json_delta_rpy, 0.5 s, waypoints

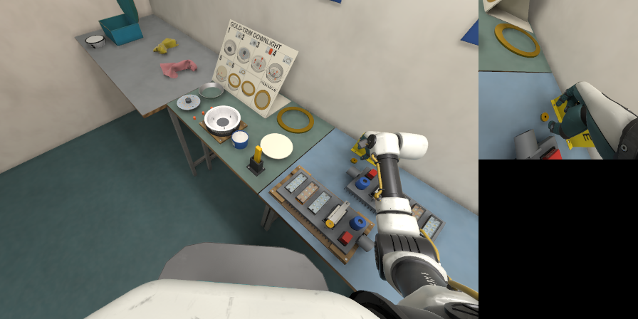R 564 -451 88, 8 -5 -100, 99 -6 8, 21, tips 15 22 125, 15 72 126, 7 43 74, -10 40 66, -21 40 59. Base. Camera 65 0 709, 57 4 -82, 7 -100 0

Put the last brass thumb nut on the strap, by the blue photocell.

{"arm": {"position": {"x": 13.4, "y": -11.9, "z": -48.1}, "rotation": {"roll": 3.4, "pitch": 4.7, "yaw": -5.1}, "grip": 0.21, "thumb": {"thumb_x": 0.2, "thumb_y": 0.1, "thumb_z": 0.0}, "index": {"index_x": 0.0, "index_y": 0.1, "index_z": 0.0}, "middle": {"middle_x": 0.0, "middle_y": 0.3, "middle_z": -0.4}, "ring": {"ring_x": 0.0, "ring_y": 0.0, "ring_z": -0.6}, "little": {"little_x": -0.5, "little_y": 0.0, "little_z": -0.6}}, "base": {"forward": 0.0, "left": -0.2, "turn_left": 0.0}}
